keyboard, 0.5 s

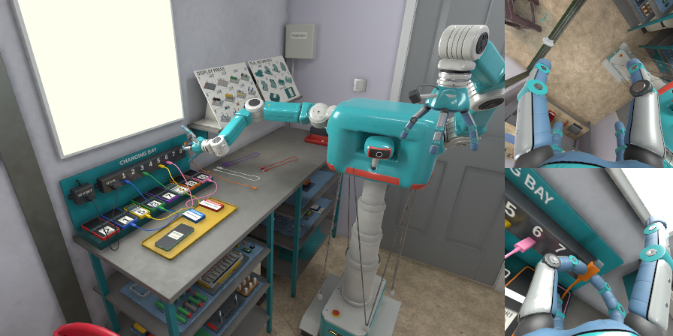R -325 521 1383, -82 18 55, 56 1 83, 11, tips 0 -13 111, 91 0 112, 0 12 111, -80 0 120. L 435 254 687, -1 100 0, -83 -1 56, 126, tips 0 73 123, 73 0 123, 0 -73 123, -73 0 123. Base. Camera 741, -1 42 91, 100 2 0

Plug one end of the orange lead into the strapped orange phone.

R> a26 f4 w16 i2 j3 x11
